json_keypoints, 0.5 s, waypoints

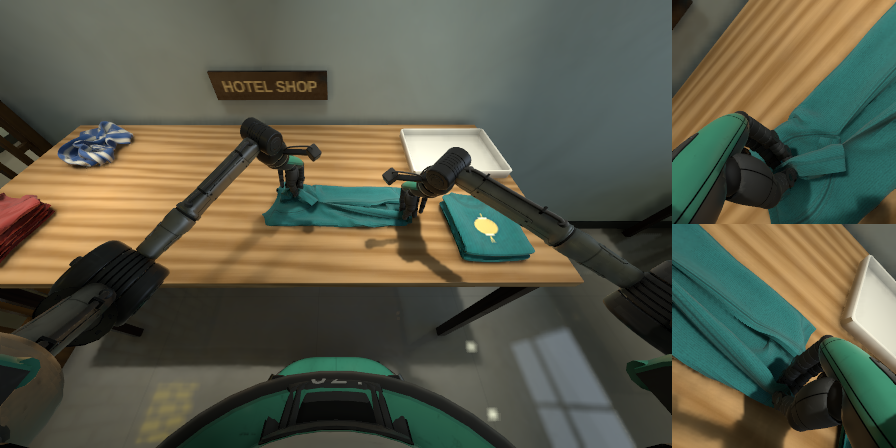R 510 -192 838, -21 0 -98, 98 1 -21, 0, tips 16 45 122, 19 59 126, 4 54 125, -13 50 122, -28 52 109. L 576 116 861, -20 5 -98, -95 23 20, 0, tips 17 -44 122, 21 -56 125, 5 -55 124, -13 -51 122, -28 -53 109. Base. Head 0 48. Camera 117 0 1323, 60 0 -80, 0 -100 0
{"right": {"points": [535.6, -192.6, 954.9, 500.2, -192.5, 839.8, 519.7, -192.2, 835.5], "thumb": [16.2, 44.8, 121.9], "index": [18.5, 58.7, 126.1], "middle": [3.9, 53.9, 124.8], "ring": [-12.7, 49.8, 121.7], "little": [-27.7, 51.6, 109.4]}, "left": {"points": [599.8, 110.8, 978.8, 566.8, 118.6, 863.2, 585.9, 114.0, 859.2], "thumb": [16.6, -43.6, 121.9], "index": [21.4, -56.4, 125.0], "middle": [4.5, -54.7, 124.2], "ring": [-12.9, -51.3, 121.8], "little": [-27.7, -53.3, 109.2]}, "base": [0.0, 0.0, 0.000], "head": [0.001, 0.839]}

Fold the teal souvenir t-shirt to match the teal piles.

{"right": {"points": [524.7, -192.6, 950.2, 494.8, -192.3, 833.6, 514.5, -192.1, 830.2], "thumb": [17.2, 60.8, 114.9], "index": [19.5, 42.7, 120.1], "middle": [4.9, 48.9, 121.8], "ring": [-12.7, 51.8, 121.7], "little": [-27.7, 53.6, 109.4]}, "left": {"points": [581.7, 113.3, 966.6, 554.4, 120.1, 849.5, 573.6, 115.5, 846.5], "thumb": [17.6, -59.6, 114.9], "index": [20.4, -44.4, 120.0], "middle": [4.5, -50.7, 122.2], "ring": [-12.9, -51.8, 121.8], "little": [-27.7, -54.3, 109.2]}}
